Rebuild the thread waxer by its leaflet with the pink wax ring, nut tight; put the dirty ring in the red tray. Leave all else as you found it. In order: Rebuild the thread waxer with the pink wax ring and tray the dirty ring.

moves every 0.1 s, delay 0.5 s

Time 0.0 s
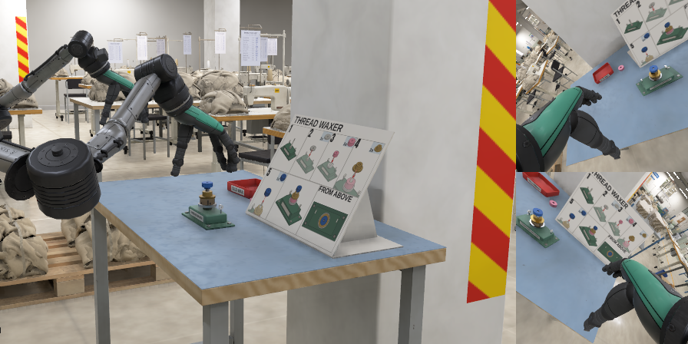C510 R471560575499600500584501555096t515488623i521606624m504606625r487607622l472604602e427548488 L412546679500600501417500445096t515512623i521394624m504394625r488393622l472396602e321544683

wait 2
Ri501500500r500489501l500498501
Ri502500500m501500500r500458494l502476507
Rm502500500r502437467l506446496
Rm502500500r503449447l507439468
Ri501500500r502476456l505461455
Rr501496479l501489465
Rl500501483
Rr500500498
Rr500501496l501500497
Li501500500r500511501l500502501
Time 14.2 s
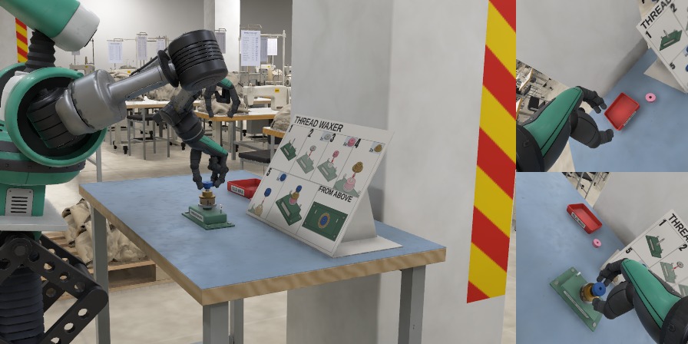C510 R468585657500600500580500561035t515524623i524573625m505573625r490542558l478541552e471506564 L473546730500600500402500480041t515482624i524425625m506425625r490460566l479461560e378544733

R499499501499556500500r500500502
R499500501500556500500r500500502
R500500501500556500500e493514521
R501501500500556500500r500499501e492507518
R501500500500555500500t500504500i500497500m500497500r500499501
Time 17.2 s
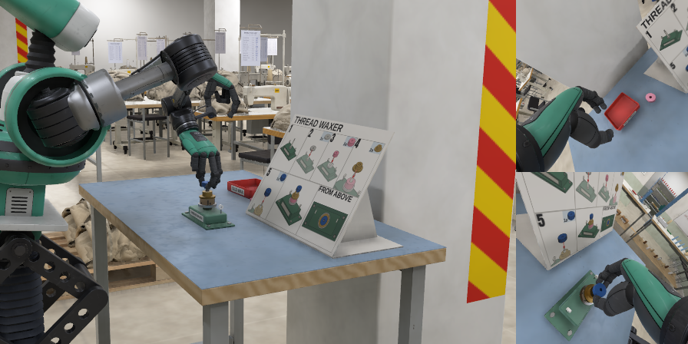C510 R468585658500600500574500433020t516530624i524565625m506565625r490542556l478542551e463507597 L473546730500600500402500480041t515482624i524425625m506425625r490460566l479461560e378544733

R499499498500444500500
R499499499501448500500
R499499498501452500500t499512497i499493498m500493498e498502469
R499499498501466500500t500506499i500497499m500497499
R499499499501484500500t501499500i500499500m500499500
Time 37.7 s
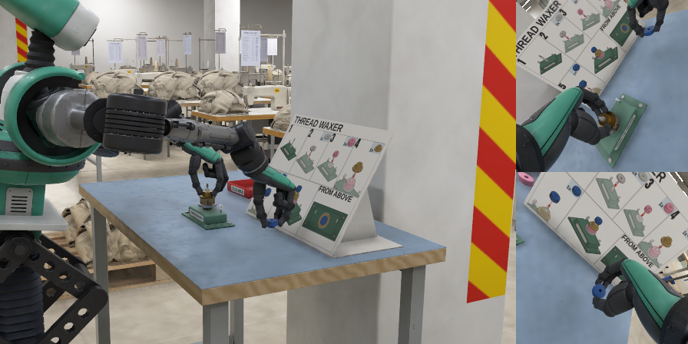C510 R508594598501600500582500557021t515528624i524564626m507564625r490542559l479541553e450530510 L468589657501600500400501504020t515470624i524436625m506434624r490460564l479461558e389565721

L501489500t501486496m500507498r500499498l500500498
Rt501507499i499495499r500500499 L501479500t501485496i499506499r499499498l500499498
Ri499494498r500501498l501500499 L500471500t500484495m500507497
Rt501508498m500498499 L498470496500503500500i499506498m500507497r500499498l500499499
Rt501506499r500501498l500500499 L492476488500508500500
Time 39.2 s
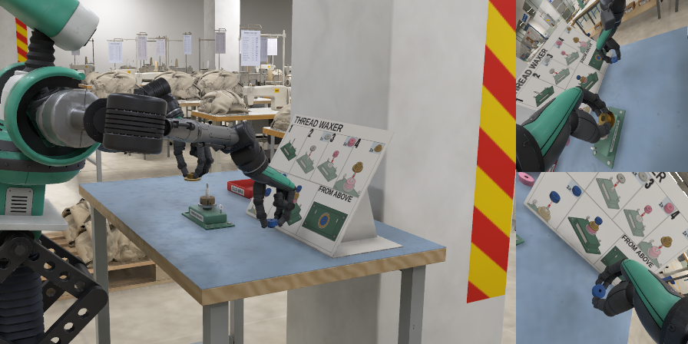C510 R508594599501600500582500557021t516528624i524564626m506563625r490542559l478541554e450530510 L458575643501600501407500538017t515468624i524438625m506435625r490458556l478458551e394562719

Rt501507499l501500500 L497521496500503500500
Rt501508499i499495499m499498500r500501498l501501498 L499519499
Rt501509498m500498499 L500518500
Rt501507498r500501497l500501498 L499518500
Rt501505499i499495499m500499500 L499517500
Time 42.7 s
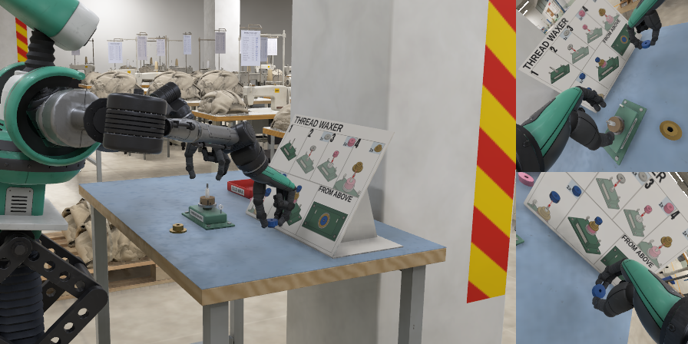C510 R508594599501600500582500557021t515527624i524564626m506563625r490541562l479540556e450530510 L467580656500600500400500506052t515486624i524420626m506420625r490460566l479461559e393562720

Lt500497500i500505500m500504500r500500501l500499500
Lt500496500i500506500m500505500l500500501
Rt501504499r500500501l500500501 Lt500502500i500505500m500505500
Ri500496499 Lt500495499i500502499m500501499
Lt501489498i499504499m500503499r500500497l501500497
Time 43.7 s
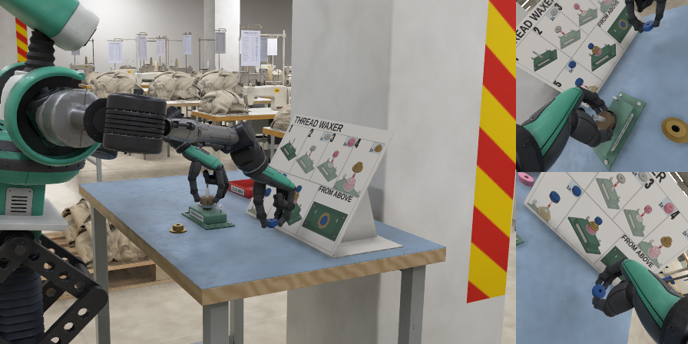C510 R508594599501600500582500557021t515527624i524564626m506563625r490541561l479540555e450530510 L468593657500600500400500504033t515478624i524431625m506430625r490460566l478461560e388567720

L500472500t501483496i499508498r499500497l500500498
L502473505l500500498
L506477518m500508498r500499497l500500498
L511484533l500499498
L516492544r500499498
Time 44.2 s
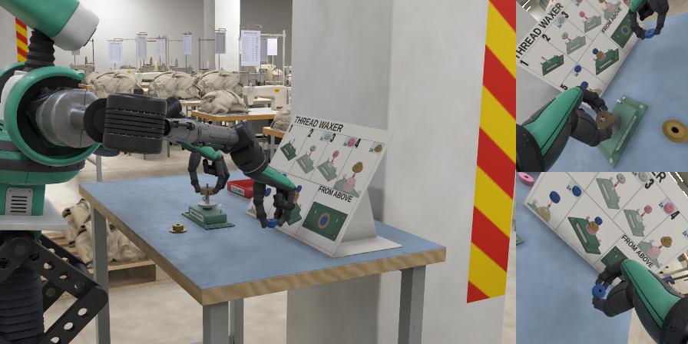C510 R508594599501600500582500557021t515528624i524564626m506563625r490541561l479540555e450530510 L468586657501600500400501504031t515476624i524431625m507430625r491460561l480461555e389565720

L518498550500499500500r499499499
L518500552
L518500552r500499499l500499499e489492509
L518500552
L518500552
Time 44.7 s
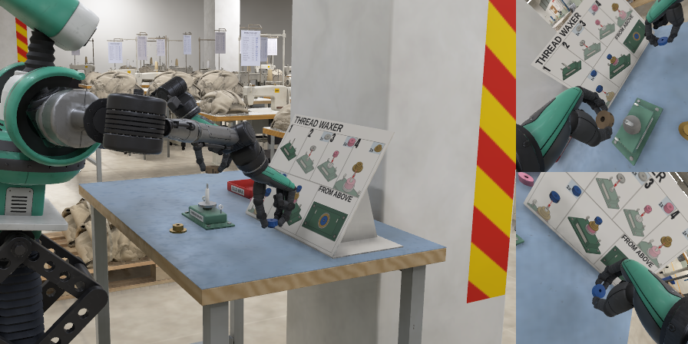C510 R508594598501600500582500557021t515528624i524564626m506563625r490541561l479540555e450530510 L471574667500600500400500504030t515476624i524432625m506430625r491459558l479460552e391560723

L519500552r500498499l500499500
L519500551
L518500551
L518502550
L517505549
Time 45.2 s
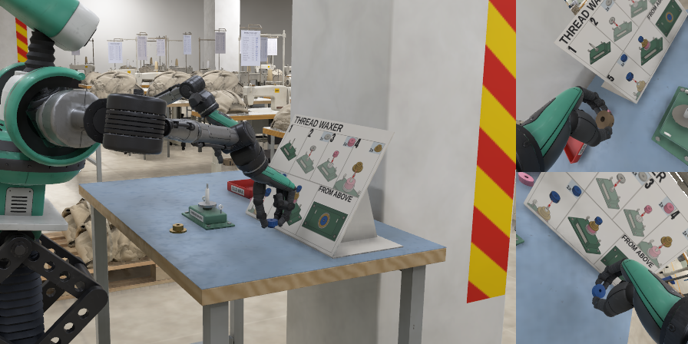C510 R508594599501600500582500557021t515528624i524564626m506563625r490541561l479540555e450530510 L482574695500600499400500503030t515476624i524432625m506430625r490458556l478459551e384556727

L516510544
L513518537501499500500
L510527527
L506532516
L503532508
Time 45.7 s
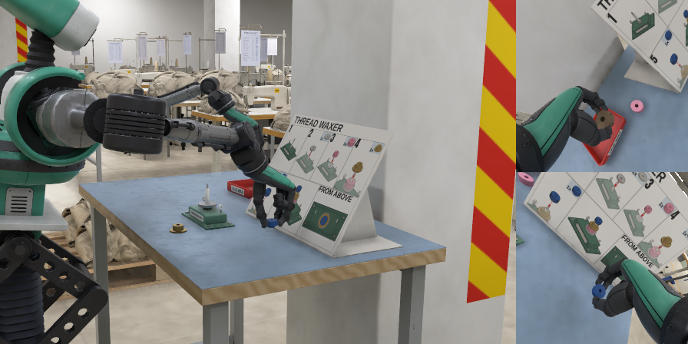C510 R508594599501600500582500557021t515528624i524564626m506563625r490541561l479540555e450530510 L492575723500600499400500503030t515476624i524432625m506430625r490457556l478458551e387553727

L501527502
L500520500
L499511499
hold
hold
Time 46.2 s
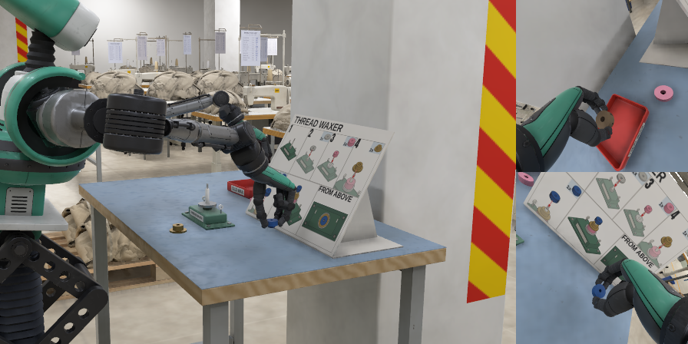C510 R508594599501600500582500557021t515528624i524564626m506563625r490541561l479540555e450530510 L498589739500600499400500503030t515476624i524432625m506430625r490457556l478458551e394554723

L500499500
hold
hold
L499509499
L498518499
L498521499t503483496e497506500
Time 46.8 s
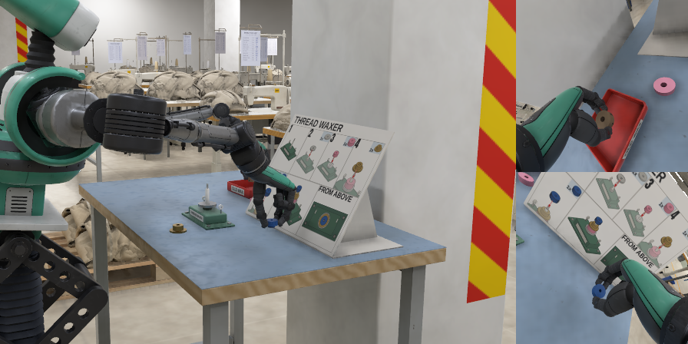C510 R508594599501600500582500557021t515528624i524564626m506563625r490541561l479540555e450530510 L498594739500600500400500503030t515476624i524432625m506430625r490457556l478458551e393557722

L500517500t502487497i499506499m500506498e498503499
L500511500t501496499i500502499m500502499
Lt499500500i500499500m500499500
Lt499501500i500499500m500498500
Lt499502500i500498500m500498500
Lt500502500i500498500m500498500
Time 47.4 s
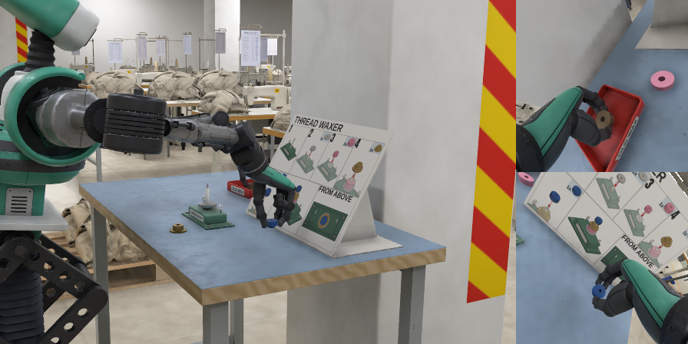C510 R508594599501600500582500557021t515528624i524564626m506563625r490541561l479540555e450530510 L498601738500600500400500503030t515476624i524431625m506430625r490457556l478458551e392559722

Lt500505500i500495500m500496500r500501501l500501501
Lt500504500i500495500r500501502l500500503
Lr500502506l501502505
Lr500501504l500501503
L500499501r500502506l501502505
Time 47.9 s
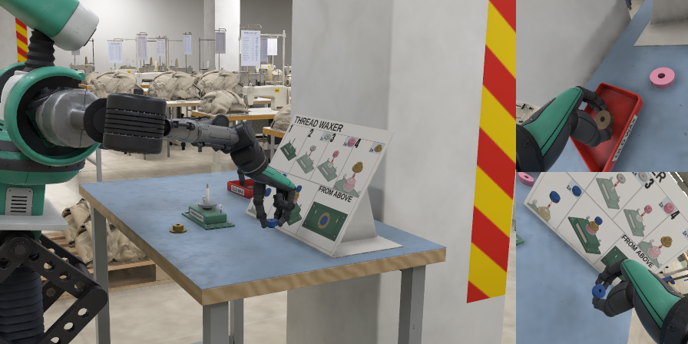C510 R508594599501600500582500557021t515528624i524564626m506563625r490541561l479540555e450530510 L498603738500600500400500503035t515479624i524429625m506428625r490457556l478458551e392559721

Lr500501505
L500499500l501501503
Ll500500502
hold
L499497500
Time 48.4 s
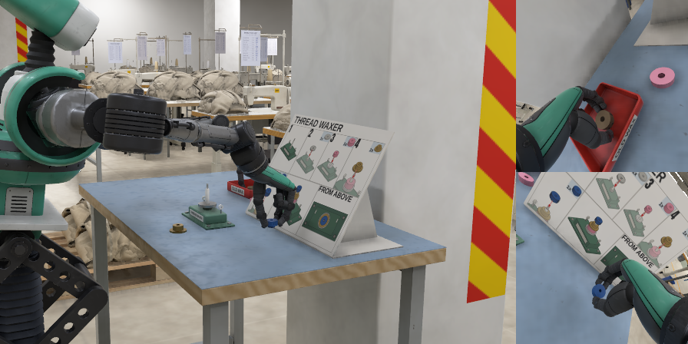C510 R508594599501600500582500557021t515528624i524564626m506563625r490541561l479540555e450530510 L498603738500600500400500503044t515483624i524424625m506424625r490459561l478460555e392559721

L499493500r500500501
L500487500
L500482500
L501477494500499500500t500504500i499496500m500496500
L502474483500496500500
L503479469501493500500
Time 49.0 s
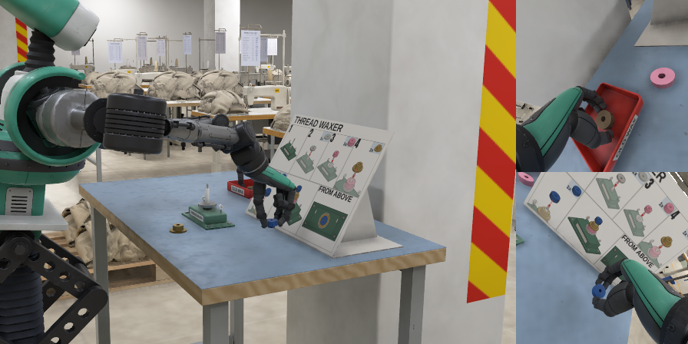C510 R508594599501600500582500557021t515528624i524564626m506563625r490541561l479540555e450530510 L498602738500600500400500503044t515483624i524424625m506424625r490460565l479461560e392559722

L504489457500491500500
L504497451500489500500
L504500449500489501500
L505504453500490500500
L504512460500491500500e509506491
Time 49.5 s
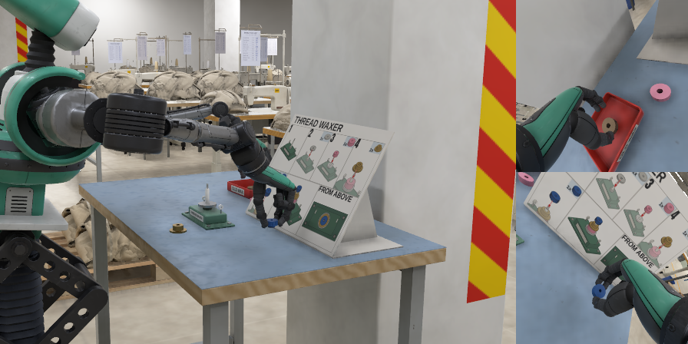C510 R508594599501600500582500557021t515528624i524564626m506563625r490541561l479540555e450530510 L498591734500600500400500498050t515486624i523421625m507421625r490460566l479461560e392557723

L502517472499494500500
L501518487500497500500
L500515496
hold
hold
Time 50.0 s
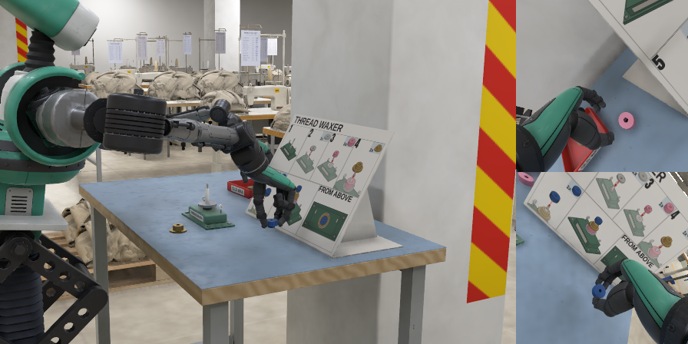C510 R508594598501600500582500557021t515528624i524564626m506563625r490541561l479540555e450530510 L500591708501600501402501479051t515486624i523420625m507420625r490460566l479461560e394560720

hold
L500500500
hold
hold
hold
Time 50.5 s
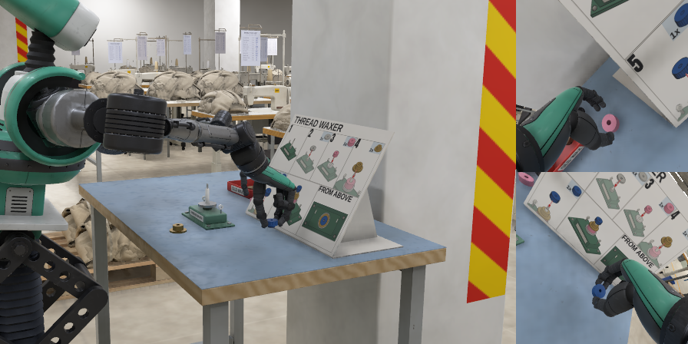C510 R508594599501600500582500557021t515528624i524564626m506563625r490541561l479540555e450530510 L501598703500600501403501475051t515486624i523420625m507420625r490460566l479461560e395563718

L498505500499500500500
L497510500t500496500i500502500m500503500
L498513500t500490500i500508500m500508500
L499512500t500488500i500512500m500512500
L500508499500500501500t501497500i500501500m500501500r500500499
Lt501492499i500503500m500503499r500500498l500500498
L500500500t501486497i500505499m500506498r500500497l501500497
Lt501483496i499509499m499509498r500500497
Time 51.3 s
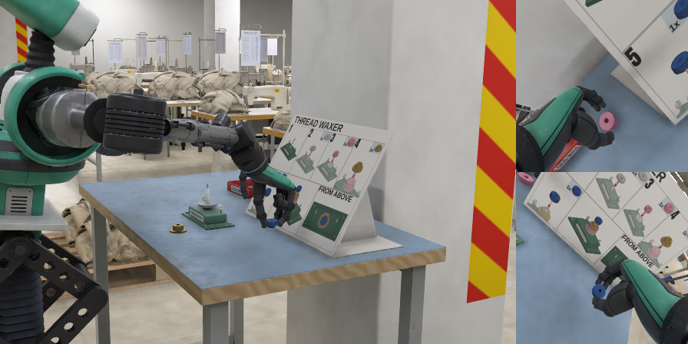C510 R508594599501600500582500557021t515528624i524564626m506563625r490541561l479540555e450530510 L500601703500600500403500475048t515485624i523421625m506422625r490460566l479461560e394564718

Lt501485496i499508498m499509497r500500497l501499497
Lt501484496m499510497r500500497
L499498500t501490498i500505499m500507498r500500497l500500498
L500491500r500500497l500500498
L500482500t500489498l500500498
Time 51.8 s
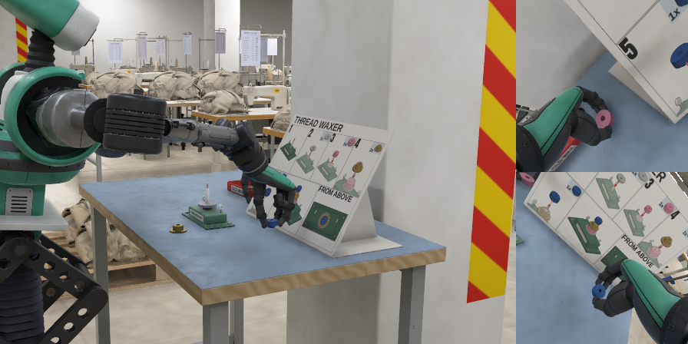C510 R508594599501600500582500557021t515528624i524564626m506563625r490541561l479540555e450530510 L500604703500600500403499475031t515475624i524429625m507428625r490460564l479461558e394565717

L500470499r499499497l500499498
L499460499
L497453497500501500500
L492453494500502500500m500506499r500499499l500499498e502481507
L481462486500504500500t501488497
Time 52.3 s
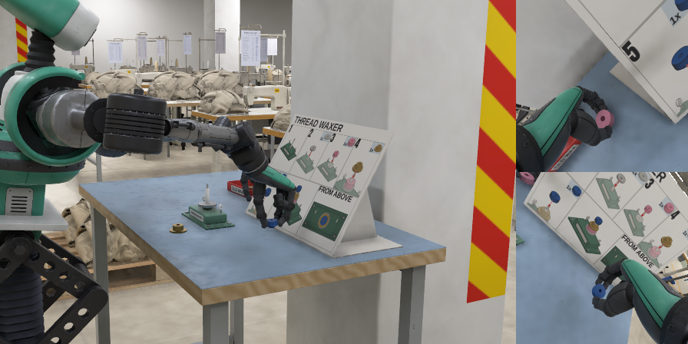C510 R508594599501600500582500557021t515528624i524564626m506563625r490541561l479540555e450530510 L500602703499600500403499475031t516475624i524430625m506429625r491460560l479460554e394565718

L471474477500506500500t501486496i499506499m500508498r500499499
L467487469499507500500t501485496i499507499r500499499
L467495463499508501500t501484496m500509497
L470498459500508501500r500499499
L473498457500508501500
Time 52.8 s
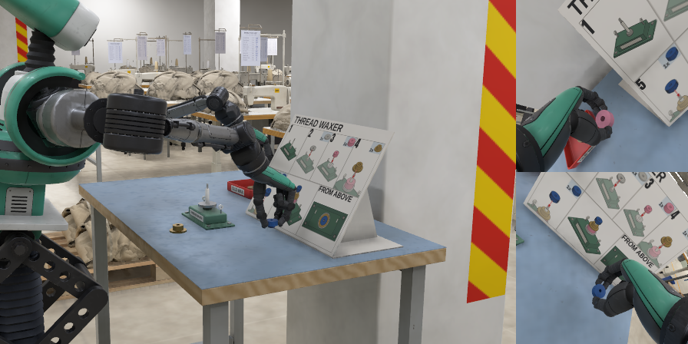C510 R508594599501600500582500557021t515528624i524564626m506563625r490541561l479540555e450530510 L496578699500600500402500478031t515475624i524430625m506428625r490458557l478459551e395556721

L475498455499508500500e501502499
L476500455499508500500
L478501456499507501500
L480502459499505501500
L487506471500503501500
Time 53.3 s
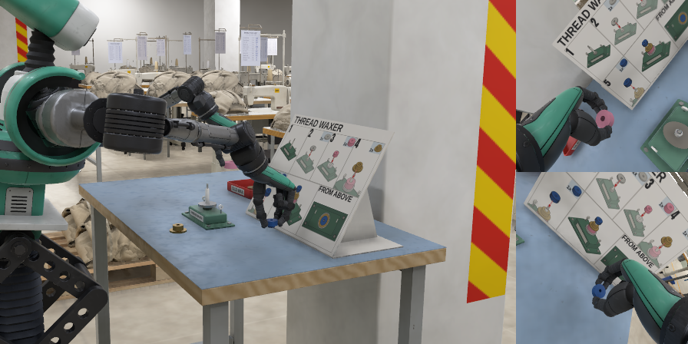C510 R508594599500600500582500557021t515528624i524564626m506563625r490541561l479540555e450530510 L480574682500600500400500491030t515474624i524430625m506429625r490457556l478458551e389558724

L493510484500502500500
L497507494t501487497i499506499m500508498
Lt501490498i499505499m500507498
hold
hold
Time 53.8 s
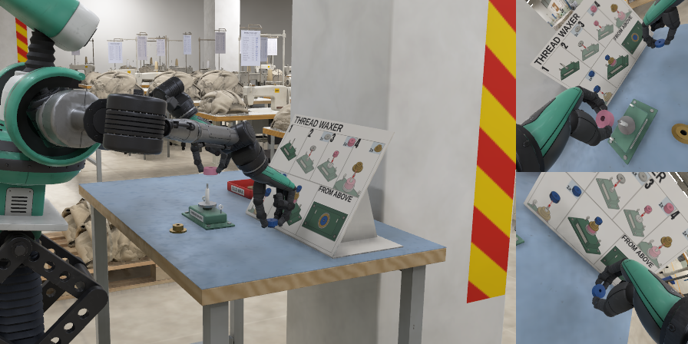C510 R508593599501600500582500557021t515528624i524564626m506563625r490541561l479540555e450530510 L468575660500600500400500503030t515474624i524430625m506429625r490457556l478458551e392560721

hold
L500507500500500501500
L499514500
L499519500
L500520500
L500521500
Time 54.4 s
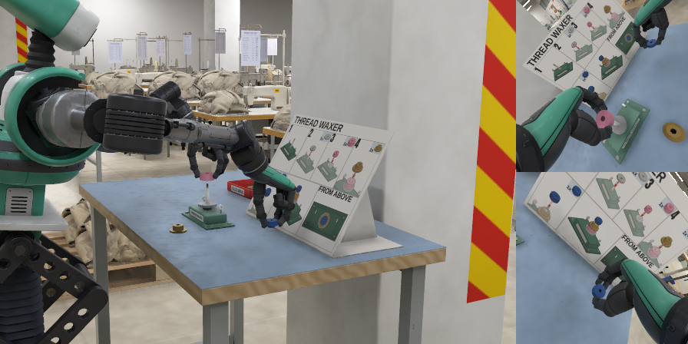C510 R508594599501600500582500557021t515528624i524564626m506563625r490541561l479540555e450530510 L467578657500600500400500504031t515475624i523430625m507429625r490457556l478458551e392562720

L499521500
L499518500
L499513500t500492498i500503499m500505499
L499507500501500500500t500497500i500501500m500502500
L500502500t500501500i500499500m500499500
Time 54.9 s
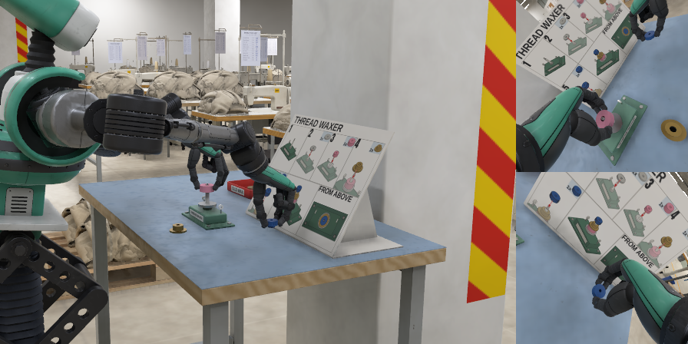C510 R508594599501600500582500557021t515528624i524564626m506563625r490541561l479540555e450530510 L467587657499600500400499504031t515475624i523430625m507429625r490457556l478458551e389566720

Lt500502500i500499500m500499500
Lt500502500i500498500m500498500
Lt500502500i500497500m500498500
Lt500505500i500495500m500495500r500501501l500501501
Li500497500m500497500r500501502
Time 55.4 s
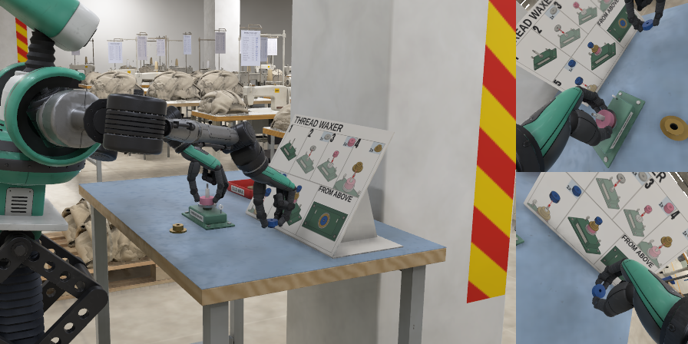C510 R508594599501600500582500557021t515528624i524564626m506563625r490541561l479540555e450530510 L467593657500600500400500504032t515476624i524429626m507428626r490457556l478458551e388568720

Lr500501505l500501504
L500494500t500502500r500501504l501501504
L500488500r500501507l501501506
L500480500e505490502
L500474500r500501504l500501504e507488502
L500472500r500500502l500500502e509488501
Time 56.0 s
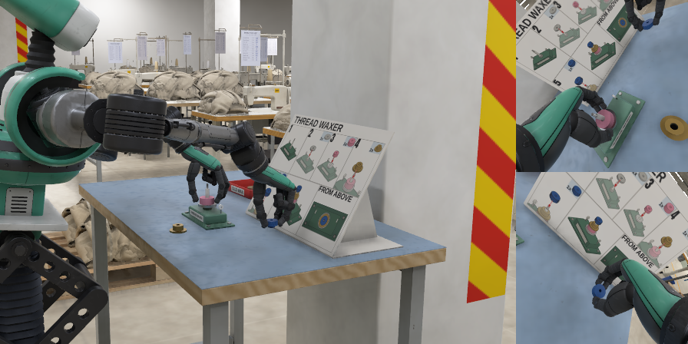C510 R508594599501600500582500557021t515528624i524564626m506563625r490541561l479540555e450530510 L467593657499600500400499504042t515481624i524424626m507423626r490458557l478459551e388568720

L499473499499501500500t500499500i500501500m500502500
L496475493499505500500
L491479485500510500500
L487488478500515500500
L484495474500517500500
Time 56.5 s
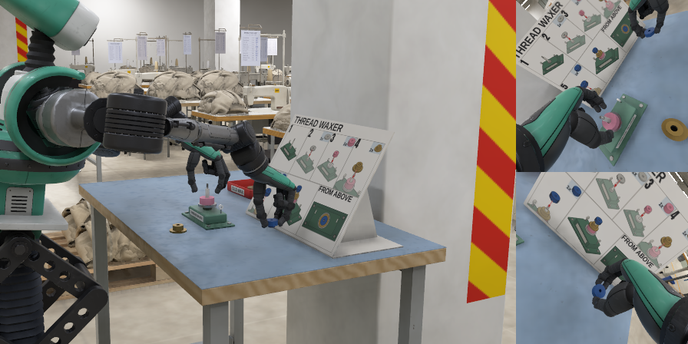C510 R508593599501600500582500557021t515528624i524564626m506563625r490541561l479540555e450530510 L467586657500600500400500504044t515483624i524424626m507423626r490460565l479461558e390565720

L483501473500518500500
L483505473500518500500
L484510474499518500500
L484516475499518500500
L486524478499515500500
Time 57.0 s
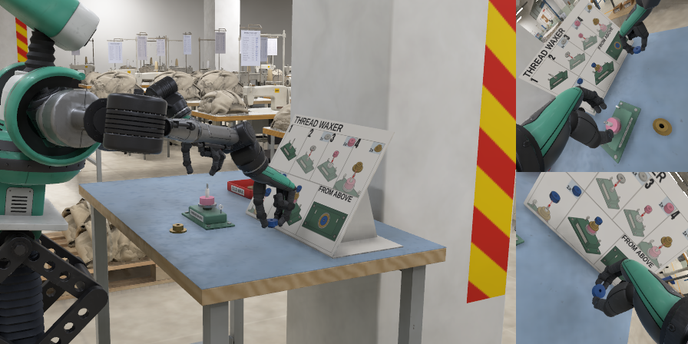C510 R508594599501600500582500557021t515528624i524564626m506563625r490541561l479540555e450530510 L463574651500600500402500518042t515482624i524425626m507425626r490459566l479461559e394561720

L489530483500511500500
L493532490500507500500
L496531495500504500500
L498527498
L499522499
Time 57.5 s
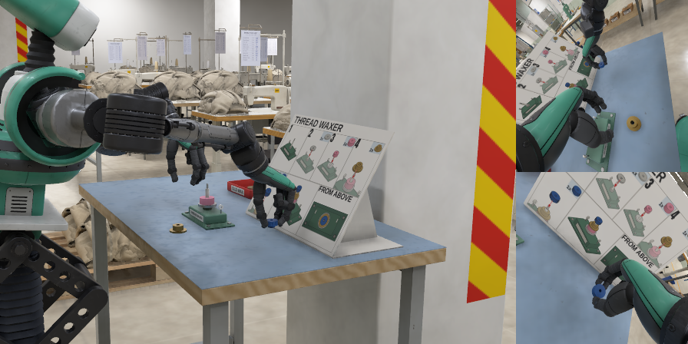C510 R508594599501600500582500557021t515528624i524564626m506563625r490541561l479540555e450530510 L454579637500600500413500549042t515482624i524425626m507425626r490459566l479461559e395564717

L500513500
hold
hold
hold
hold
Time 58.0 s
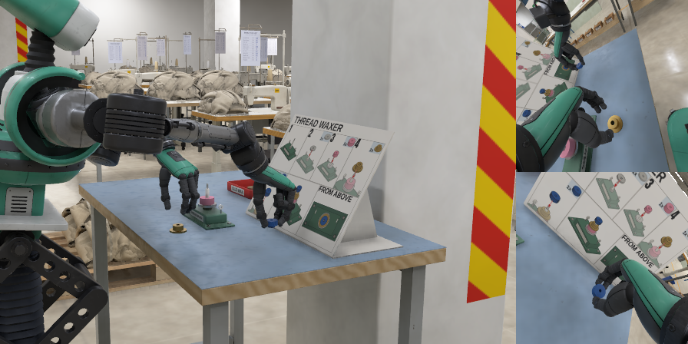C510 R508594599501600500582500557021t515528624i524564626m506563625r490541561l479540555e450530510 L451595632499600500420499560042t515482624i524425626m507425626r490459566l479461559e390571716

L500506501
L500513501500500499500t500497500i500503500m500503500
L500516501t500492500i500509500m500509500
L500514501t500488500i500512500m500513500
L500509500t500494500i500505500m500502500e497500502
Lt500494499i500503499m499503499
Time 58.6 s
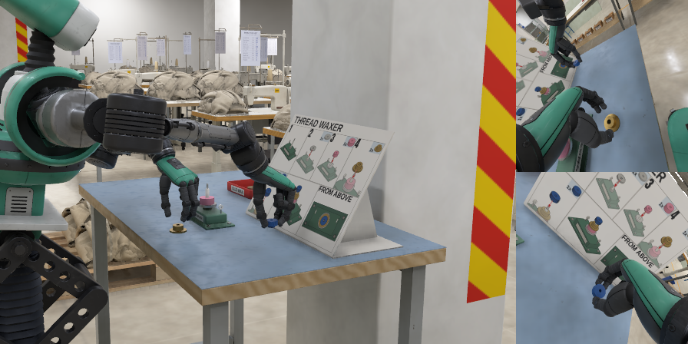C510 R508594599501600500582500557021t515528624i524564626m506563625r490541561l479540555e450530510 L451598632499600500420499560042t515482624i524425626m507425626r490459566l479461559e389573716

Lt501491497i499504498m499504498r500500497l500500498
Lt501490498i499506499m500506499
Lt501490498m500505499r500500497l501500497
Lt501489497i499507498m500505498r500500497
L499499500t501488496i499507498m500505498l501499498
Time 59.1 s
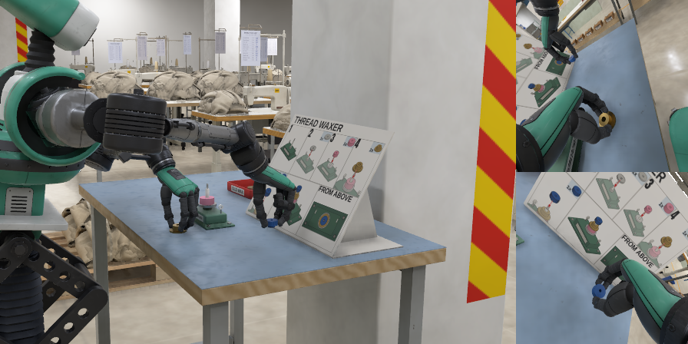C510 R508593599501600500582500557021t515528624i524564626m506563625r490541561l479540555e450530510 L451605632500600500420500560023t515472625i524434626m507435625r490459566l479461559e386574716

L500492500t501486496i499508498m500506498r500500497l500500498
L500482500t501485496i499508498r500500497l500500498
L500468500t501484495i499509497m499507497l500500498
L502456502499498500500
L506451509499494500500r499499498l500499498
L510453516500489500500
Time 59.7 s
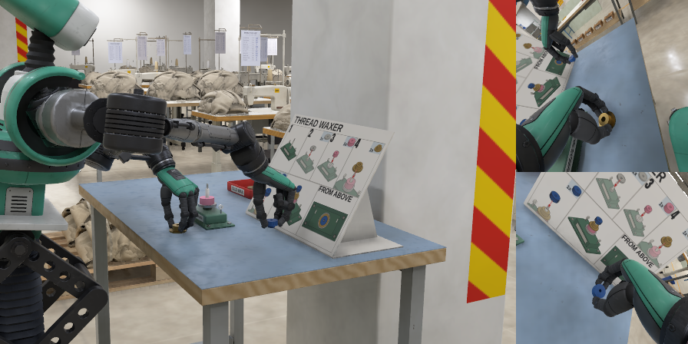C510 R508594599501600500582500557021t515528624i524564626m506563625r490541561l479540555e450530510 L451605632500600500420500560021t515472624i523435625m506437625r490459561l479460556e386574717

L514465523500485501500
L517477526500482501500m500506498r500499499l500499499
L517487528500481500500
L517493528501481500500
L517498528501481500500r500499499
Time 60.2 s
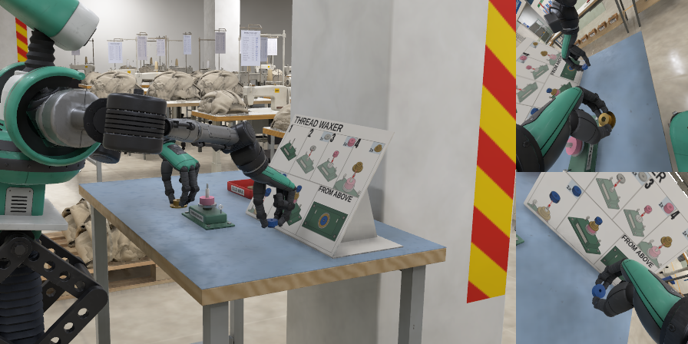C510 R508594598501600500582500557021t515528624i524564626m506563625r490541561l479540555e450530510 L452587634500600499417501556021t515472624i524435625m506437624r490459558l479460553e391568717

L517500527500481500500e499494504
L513505522500485500500
L509508515501491500500
L504506507501496500500
hold
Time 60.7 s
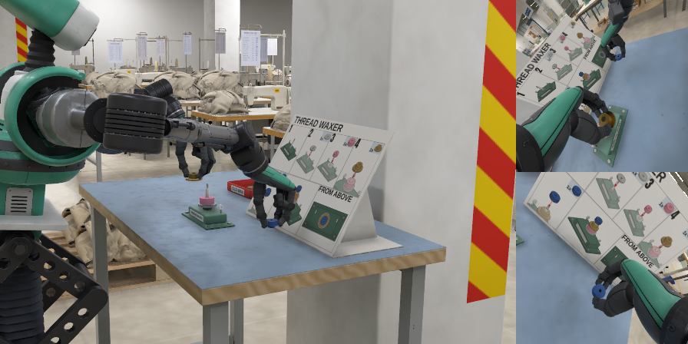C510 R508594599501600500582500557021t515528624i524564626m506563625r490541561l479540555e450530510 L461575648500600499404500527021t515471624i524435625m506437624r490458556l478458551e393562719

hold
hold
hold
L501507499
L501515499
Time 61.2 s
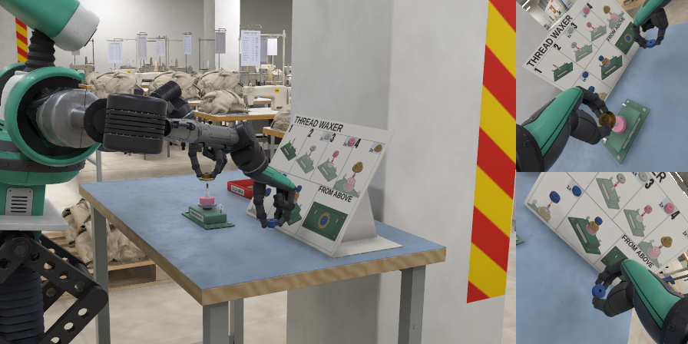C510 R508594599501600500582500557021t515528624i524564626m506563625r490541561l479540555e450530510 L467578658500600500400500504021t515471624i524435625m506437624r490457556l478458551e392562720

L500519499
L500520500
L499518500500499500500
L499514500
L500508499t501489497i499505499m500503499r500501502l500501501
Lt500498499i500499499m501497500r500502506l501503503
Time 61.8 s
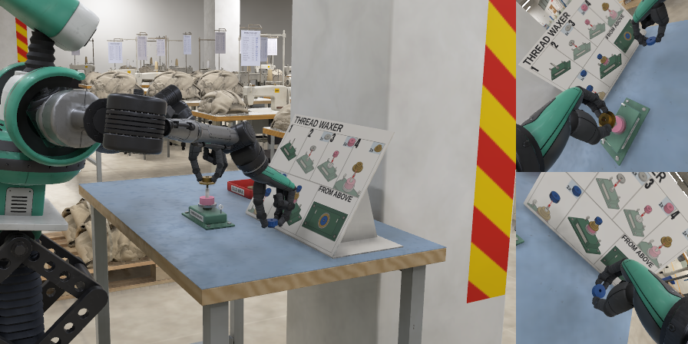C510 R508594599501600500582500557021t515528624i524564626m506563625r490541561l479540555e450530510 L468582657500600500400500504021t515471624i524435625m506437624r490457556l478458551e391564720

Lt500505500i500495500m501493501l501502507
Lt500506500i500494500m501492501
Lt499507500m500492501r500500502l500500504
Lt500503500i500498500r500500502
R500498500 L500499500m500495501r500500502l500500502
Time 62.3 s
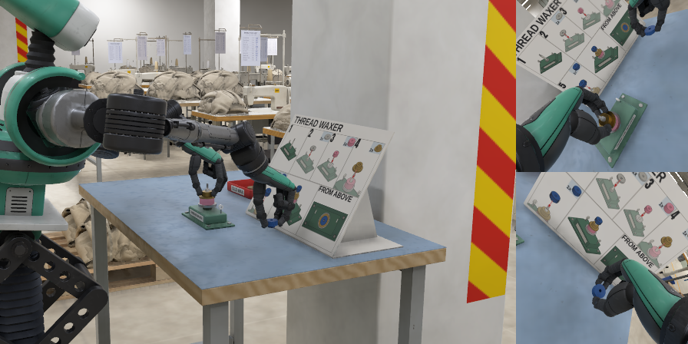C510 R508594599501600500582500557021t515528624i524564626m506563625r490541561l479540555e450530510 L468589657500600500400500503021t515472624i524435625m506437624r490458556l478459551e389567720

R499488501 L500491500m500500501r500500502
R497476503 L500482500m500502500r500500502
R492465512500499500500 L499474500r500500502
R485461522500497500500 L498470503t500504500i500496500m500497499
R477470533500495501500 L494470515500501500500t500509500i500491500m500491500
